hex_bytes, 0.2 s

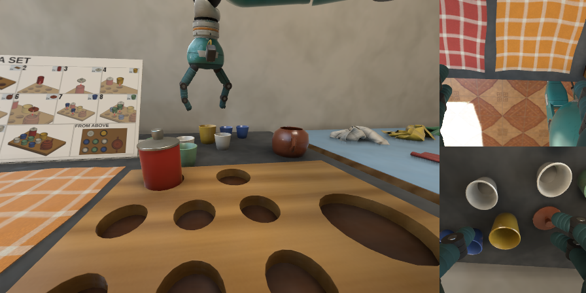R -39 6 429, -5 98 21, -96 1 -27, 81, tips 0 -49 145, 12 48 147, -12 48 147. L -386 -125 75, 0 100 0, 99 0 10, 126, tips 0 75 145, 12 -74 147, -12 -74 147. Base. Head -6 17. Camera 943, 0 29 96, 100 0 0

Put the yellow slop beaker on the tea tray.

6AA76A8E98037C28AC5C6800800800800800800800800800800800800800800800000800800800800800800800800800800800800800800
